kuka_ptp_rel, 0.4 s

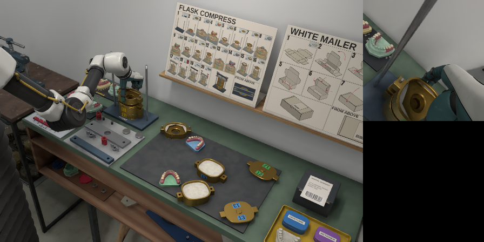R joints 21 26 78 13 -64 19, 539 -461 115, 0 0 -100, 92 -39 0, 78, tips 15 -1 125, 24 93 126, 6 91 125, -10 42 56, -22 41 51. Torso joints 452. Base. Camera -744 -699 934, 80 1 -59, 4 -100 5

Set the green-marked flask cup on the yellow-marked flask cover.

PTP_REL {A1 -0.23, A2 -0.12, A3 -0.69, A4 -0.05, A5 0.89, A6 -0.10}
GRIP(63.6)
